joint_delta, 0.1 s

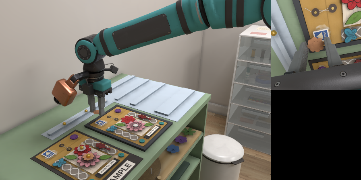R joints 1 10 101 0 69 -80, 737 -8 48, 0 0 -100, -98 19 0, 32. Camera 290 671 494, 36 -83 -42, -92 -39 -2

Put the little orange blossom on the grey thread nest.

R507439574500489494495
